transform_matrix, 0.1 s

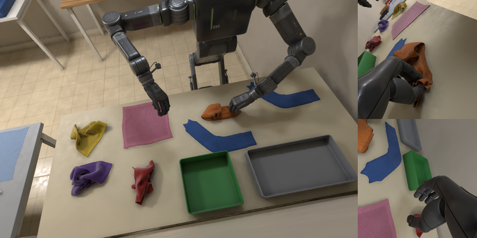R 434 -402 192, 32 -20 -93, 69 72 9, 41, tips 15 19 124, 21 75 125, 4 75 125, -13 75 122, -28 78 109. L 404 5 17, 1 -10 -99, -3 99 -10, 0, tips 19 -45 122, 23 -59 126, 4 -56 125, -13 -51 122, -27 -52 109. Base. Camera 920 -311 910, -50 -1 -87, 15 98 -10
right matrix: -0.645 0.694 0.322 0.434 0.670 0.715 -0.200 -0.402 -0.368 0.087 -0.926 0.192; gripper: 0.041; thumb: 0.015 0.019 0.124; index: 0.021 0.075 0.125; middle: 0.004 0.075 0.125; ring: -0.013 0.075 0.122; little: -0.028 0.078 0.109
left matrix: -1.000 -0.027 0.010 0.404 -0.028 0.994 -0.104 0.005 -0.007 -0.104 -0.995 0.017; gripper: 0.000; thumb: 0.019 -0.045 0.122; index: 0.023 -0.059 0.126; middle: 0.004 -0.056 0.125; ring: -0.013 -0.051 0.122; little: -0.027 -0.052 0.109
base: 0.000 0.000 0.000

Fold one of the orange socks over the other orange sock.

right matrix: -0.593 0.792 0.147 0.416 0.788 0.608 -0.101 -0.396 -0.169 0.056 -0.984 0.185
left matrix: -1.000 -0.026 0.004 0.402 -0.027 0.995 -0.096 0.006 -0.002 -0.096 -0.995 0.011; thumb: 0.019 -0.068 0.110; index: 0.020 -0.040 0.118; middle: 0.005 -0.047 0.122
